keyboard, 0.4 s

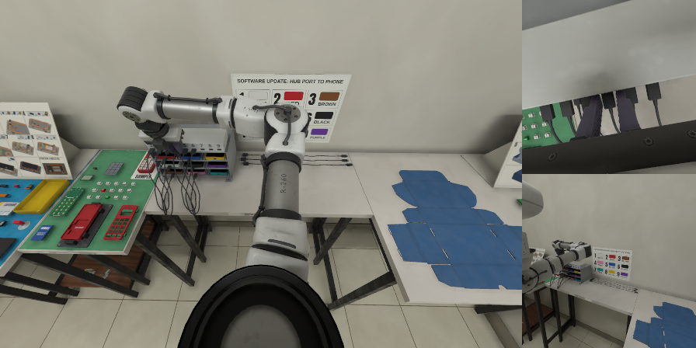R -299 445 505, 0 94 35, 100 0 -1, 21. Base. Head 0 49. Camera 618, 0 75 66, 100 0 0

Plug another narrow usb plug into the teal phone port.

> d1 r36 s24 i2 e1
